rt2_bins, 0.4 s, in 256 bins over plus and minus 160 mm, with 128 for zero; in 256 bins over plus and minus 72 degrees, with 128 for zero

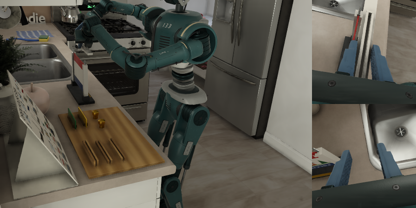R 406 -416 276, 75 0 -67, -1 -100 0, 43. L 451 -167 259, 0 -77 -64, -100 0 0, 23. Base. Camera 880 1464 696, -42 -81 -40, -90 44 6

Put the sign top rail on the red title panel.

0 128 128 128 128 128 128 156 128 125 128 128 128 128 254 128 128 128
